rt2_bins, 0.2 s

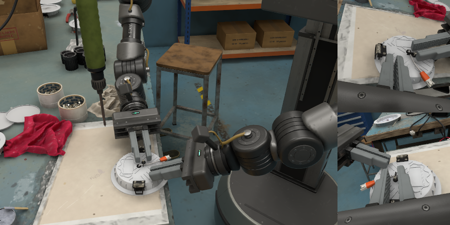R 669 -173 827, 63 75 -21, 77 -64 0, 14. L 690 -117 823, 45 -79 -41, -87 -50 -1, 4. Camera 1069 211 1327, -65 -50 -57, -61 79 0

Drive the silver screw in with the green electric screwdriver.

0 127 124 144 131 130 124 222 128 128 128 128 128 128 238
